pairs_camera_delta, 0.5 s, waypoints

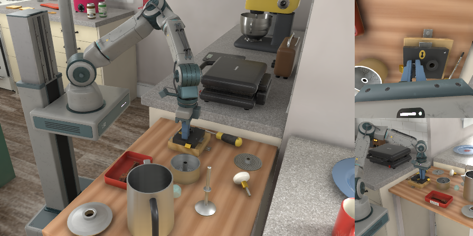R 29 57 1102, -3 86 50, 30 -47 83, 8. Base. Camera 1493, 3 -87 -49

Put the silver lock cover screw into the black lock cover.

position x=+0 y=-2 z=-1 grip=+15 | base forward=+0 left=+0 turn_left=+0.0
